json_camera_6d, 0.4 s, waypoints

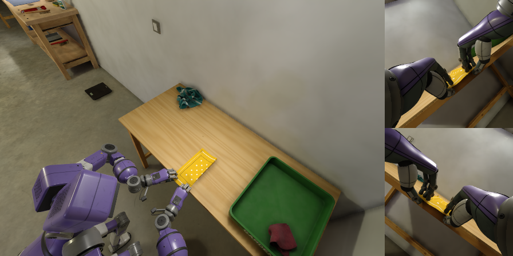R -44 338 968, 33 -2 95, 38 -91 -15, 8, tips 16 35 124, 22 57 126, 4 58 126, -13 54 122. L -105 292 1003, 62 25 74, -69 62 36, 9, tips 16 -34 124, 21 -58 126, 4 -59 125, -13 -55 122. Base. Camera 1778, 3 -61 -79
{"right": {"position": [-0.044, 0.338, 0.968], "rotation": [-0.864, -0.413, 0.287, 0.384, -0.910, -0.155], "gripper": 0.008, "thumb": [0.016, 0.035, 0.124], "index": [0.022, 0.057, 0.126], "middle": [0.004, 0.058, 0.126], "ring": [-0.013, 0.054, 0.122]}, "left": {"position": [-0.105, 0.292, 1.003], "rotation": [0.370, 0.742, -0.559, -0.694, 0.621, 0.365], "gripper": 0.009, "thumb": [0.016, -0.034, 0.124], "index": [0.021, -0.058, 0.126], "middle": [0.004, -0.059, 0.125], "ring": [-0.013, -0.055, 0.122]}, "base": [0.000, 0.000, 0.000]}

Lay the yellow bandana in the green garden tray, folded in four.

{"right": {"position": [-0.044, 0.337, 0.966], "rotation": [-0.864, -0.414, 0.286, 0.384, -0.910, -0.157], "gripper": 0.000, "thumb": [0.015, 0.041, 0.124], "index": [0.021, 0.048, 0.125], "middle": [0.004, 0.049, 0.125], "ring": [-0.013, 0.048, 0.122]}, "left": {"position": [-0.105, 0.291, 1.001], "rotation": [0.370, 0.742, -0.559, -0.694, 0.621, 0.365], "gripper": 0.000, "thumb": [0.015, -0.042, 0.125], "index": [0.021, -0.049, 0.125], "middle": [0.004, -0.050, 0.126], "ring": [-0.013, -0.047, 0.121]}, "base": [0.000, 0.000, 0.000]}
